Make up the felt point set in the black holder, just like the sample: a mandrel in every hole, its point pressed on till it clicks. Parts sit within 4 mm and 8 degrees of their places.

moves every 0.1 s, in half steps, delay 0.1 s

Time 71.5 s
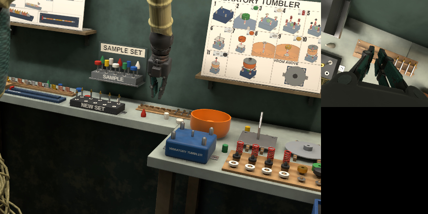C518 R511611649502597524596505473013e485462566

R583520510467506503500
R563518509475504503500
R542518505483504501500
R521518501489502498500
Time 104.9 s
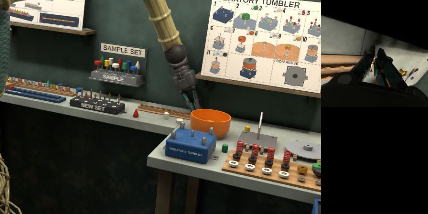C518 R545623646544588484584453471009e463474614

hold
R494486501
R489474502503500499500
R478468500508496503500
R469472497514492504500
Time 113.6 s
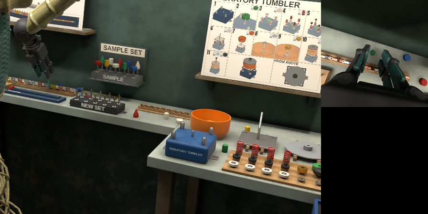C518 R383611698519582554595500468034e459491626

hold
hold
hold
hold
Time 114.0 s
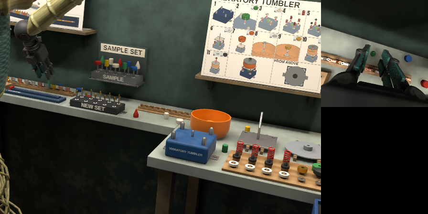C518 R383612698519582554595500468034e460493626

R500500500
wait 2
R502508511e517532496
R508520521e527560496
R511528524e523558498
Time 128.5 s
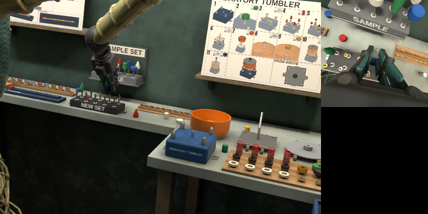C518 R460606647518583553594500467017e504491533

R500510500
R500510500
R500510500
hold
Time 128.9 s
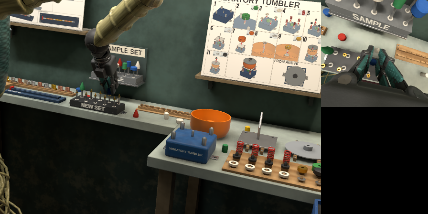C518 R460608647518583553595500467017e504493533

R498506499
hold
hold
R500500500500500500500
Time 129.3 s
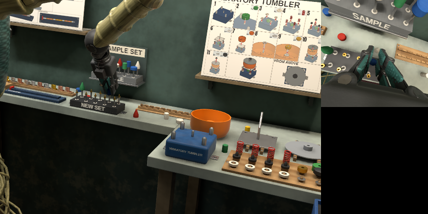C518 R460608647519583553595500467017e504493533

hold
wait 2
R499500502500500500510
R499500502500500500505
hold
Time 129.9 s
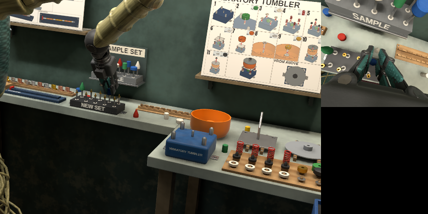C518 R460608647519583553595500467022e504493533

R500500500
hold
R500488500
R500474500499500502500
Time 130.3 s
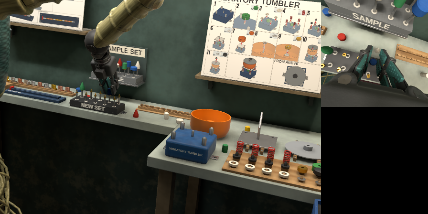C518 R460607647519583553595500467022e504492533

R497462501
R495458504501500498500e490468494
R484458518507500497500e497488498
R469462535512500496519e503510518
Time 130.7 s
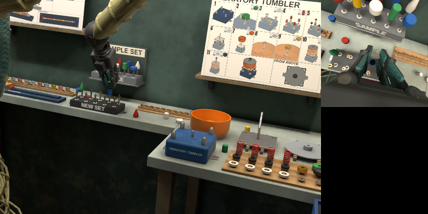C518 R459599649519582555595500467022e502486532

R444478547516500494500e512538545
R421498554519500493500e513562572
R406514554518500495500e512578593
R403520552518500495500e508584602
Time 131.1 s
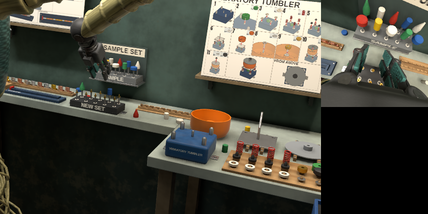C518 R443597659522574564594500467041e504497547

R404524550518500495500e499584610
R406526552516500494500e485588616
R422530567516500494500e483582610
R440534583518500495500e473578606
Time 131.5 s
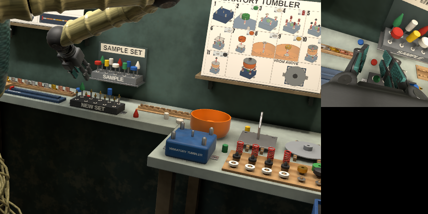C518 R424603671525565572594500467041e502514571

R465536589515500495500e474566585
R483536586512500496500e474560567
R496528566509500496500
R499524542507498497500
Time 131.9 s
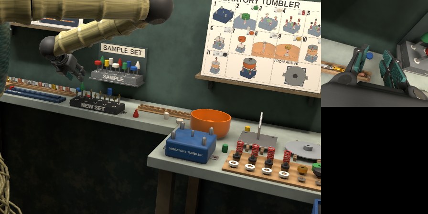C518 R419610689527557577594500467041e496526586

R502518523
R504518512
R503512507
hold
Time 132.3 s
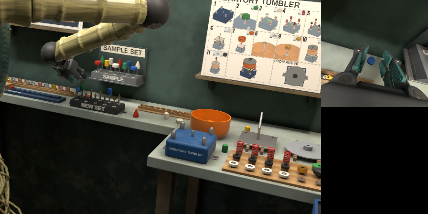C518 R419613692527556578595500467041e495529589

hold
hold
hold
R502512508
R505524515e497522505
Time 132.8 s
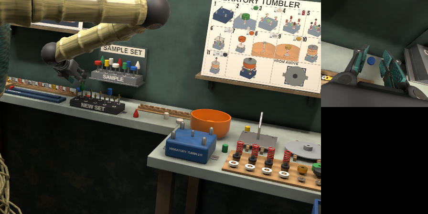C518 R420614693527556578595500468041e495529589

R505530518
R505530515
R502524511
R501518506
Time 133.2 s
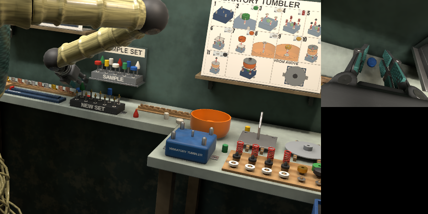C518 R421620696527556578595500468041e494534590

hold
hold
R499500502
R499500502500500500460
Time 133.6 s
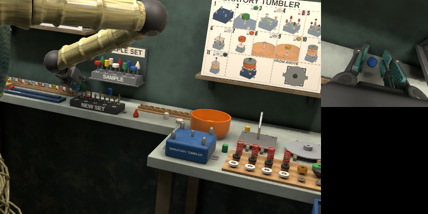C518 R421621697527556578595500468041e494535591

hold
hold
hold
hold
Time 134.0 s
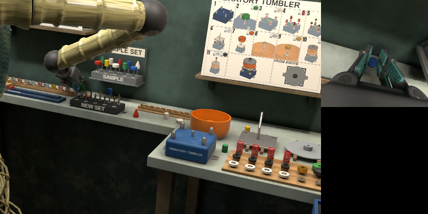C518 R421621697527556578595500467023e494535591

hold
R498490496
R496472488e506484490
R494456480e511474483
R491444473
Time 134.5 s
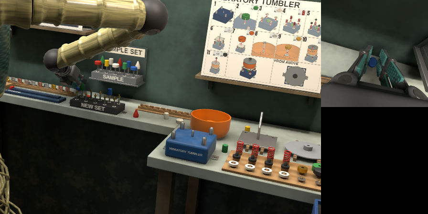C518 R420618695527556578595500468023e495531589

R492436464
R495430452e513450468
R507434436e524452444
R528442423e529452421
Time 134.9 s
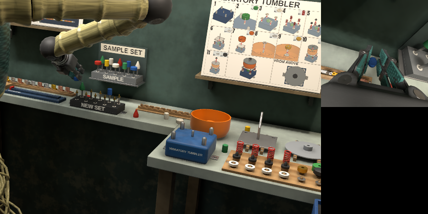C518 R419604686527556578595500468023e498521582

R549460415e535454397
R565482416e533472381
R576494418e530480367
R577500419e523482363
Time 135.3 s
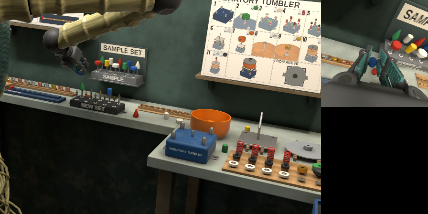C518 R430597668527556578595500468023e505514557

R579498420e517476357
R576498421e508478356
R576500421e499482352
R577500419e489484349
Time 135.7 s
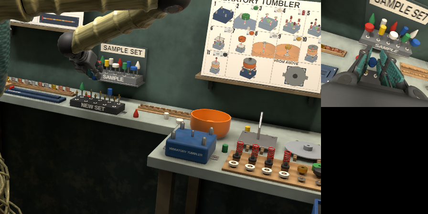C518 R447596651527556578595500468023e507509525

R573498423
R568500430
R552512448
R528530471e491528447
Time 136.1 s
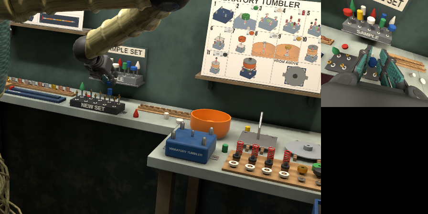C518 R463596635527556578595500468023e503507499

R512536489e500536481
R506530499e504526498
R502518501e503514502
Re502508501
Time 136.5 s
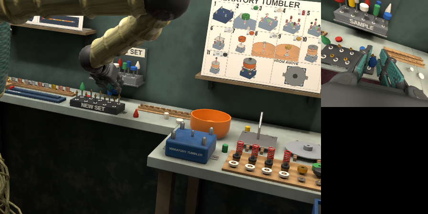C518 R466603632527556578595500468023e503513496

hold
hold
hold
hold
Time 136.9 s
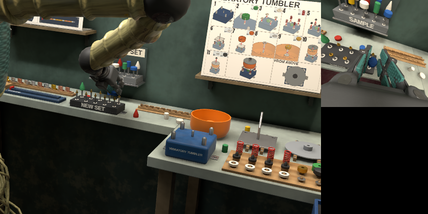C518 R466604632527556578595499468026e503513496

R497500501502500501500
hold
R500504500
R502508501
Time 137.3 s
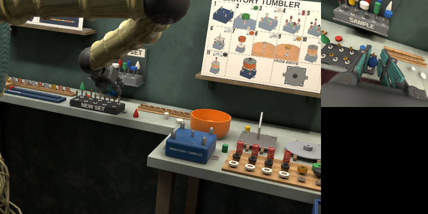C518 R466604632527556579595500468026e503514496

R501510503
R499512502
R498512499
R498512499
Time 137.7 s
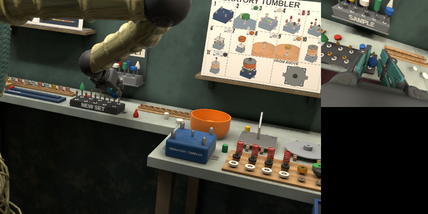C518 R466606632527556579595500468027e504516496

R500510500
R502510501
hold
hold
